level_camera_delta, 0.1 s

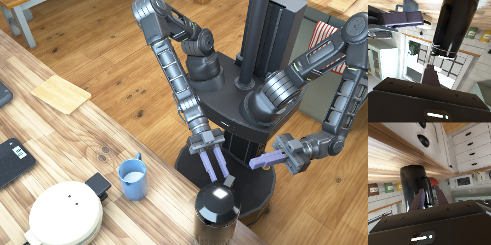R 113 888 532, 35 30 -89, 93 4 38, 32. L 198 767 498, -92 -12 -37, 37 0 -93, 0. Camera 1900, 0 77 64, 100 0 0

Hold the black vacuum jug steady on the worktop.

R500500500 L500499500
